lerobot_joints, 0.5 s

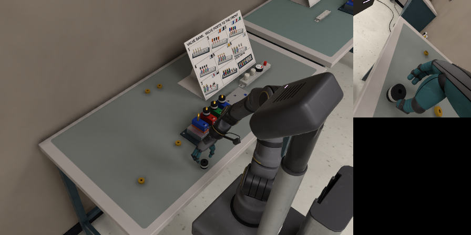R joints 70 21 36 131 35 46 -129, 337 -73 52, 0 0 -100, 40 92 0, 43, tips 13 11 104, 20 67 105, 6 67 105. Torso joints 585. Base. Camera -187 634 1173, 48 -51 -71, -72 -69 0
{"j1.pos": 70.0, "j2.pos": 21.0, "j3.pos": 36.2, "j4.pos": 130.8, "j5.pos": 34.8, "j6.pos": 45.6, "j7.pos": -129.2, "grip.pos": 53, "thumb_x.pos": 12.9, "thumb_y.pos": 11.5, "thumb_z.pos": 104.2, "index_x.pos": 20.4, "index_y.pos": 67.2, "index_z.pos": 105.1, "middle_x.pos": 5.6, "middle_y.pos": 67.1, "middle_z.pos": 105.1, "t1.pos": 584.6, "forward.pos": 0.0, "left.pos": 0.0, "turn_left.pos": 0.0}

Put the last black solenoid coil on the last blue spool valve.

{"j1.pos": 68.6, "j2.pos": 27.3, "j3.pos": 34.2, "j4.pos": 130.7, "j5.pos": 33.0, "j6.pos": 40.5, "j7.pos": -130.7, "grip.pos": 54, "thumb_x.pos": 13.0, "thumb_y.pos": 11.2, "thumb_z.pos": 104.2, "index_x.pos": 20.4, "index_y.pos": 67.4, "index_z.pos": 105.1, "middle_x.pos": 5.6, "middle_y.pos": 66.8, "middle_z.pos": 105.1, "t1.pos": 584.6, "forward.pos": 0.0, "left.pos": -0.2, "turn_left.pos": 0.0}
